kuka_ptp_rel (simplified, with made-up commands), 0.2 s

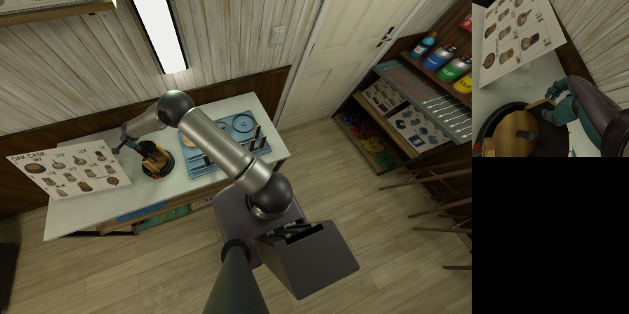R joints -32 71 19 59 -41 17 24, 581 495 170, 0 0 -100, 71 70 0, 24, tips 15 28 125, 24 66 126, 6 66 126, -10 41 64, -22 40 57. Torso joints 875. Base. Camera 1 135 918, 41 -15 -90, -35 -94 0

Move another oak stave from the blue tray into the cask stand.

PTP_REL {A1 0.00, A2 -0.08, A3 0.04, A4 0.01, A5 0.02, A6 0.09, A7 -0.02}
SET_ring({ring_x 0.0, ring_y -1.1, ring_z 0.8})
SET_little({little_x 0.8, little_y -1.1, little_z 2.4})
